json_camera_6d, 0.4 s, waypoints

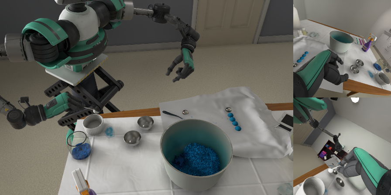R -249 34 876, 67 26 70, 57 -78 -26, 0, tips 18 37 125, 20 47 124, 6 45 62, -10 43 56, -22 42 51. L 109 -92 975, -68 72 16, -46 -58 67, 22, tips 15 -21 124, 15 -73 126, 7 -43 74, -10 -40 66, -22 -39 60. Camera 763, -5 -75 -66
{"right": {"position": [-0.249, 0.034, 0.876], "rotation": [-0.472, -0.574, 0.669, 0.574, -0.776, -0.261], "gripper": 0.000, "thumb": [0.018, 0.037, 0.125], "index": [0.020, 0.047, 0.124], "middle": [0.006, 0.045, 0.062], "ring": [-0.010, 0.043, 0.056], "little": [-0.022, 0.042, 0.051]}, "left": {"position": [0.109, -0.092, 0.975], "rotation": [-0.574, -0.385, -0.723, -0.459, -0.580, 0.673], "gripper": 0.022, "thumb": [0.015, -0.021, 0.124], "index": [0.015, -0.073, 0.126], "middle": [0.007, -0.043, 0.074], "ring": [-0.010, -0.040, 0.066], "little": [-0.022, -0.039, 0.060]}}

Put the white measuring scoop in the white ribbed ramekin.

{"right": {"position": [-0.275, 0.048, 0.913], "rotation": [-0.490, -0.566, 0.663, 0.596, -0.773, -0.220], "gripper": 0.000, "thumb": [0.022, 0.056, 0.118], "index": [0.020, 0.035, 0.118], "middle": [0.006, 0.045, 0.062], "ring": [-0.011, 0.042, 0.056], "little": [-0.021, 0.042, 0.051]}, "left": {"position": [0.109, -0.092, 0.975], "rotation": [-0.574, -0.385, -0.723, -0.459, -0.580, 0.673], "gripper": 0.022, "thumb": [0.015, -0.021, 0.124], "index": [0.015, -0.073, 0.126], "middle": [0.007, -0.043, 0.073], "ring": [-0.010, -0.040, 0.066], "little": [-0.021, -0.039, 0.060]}}
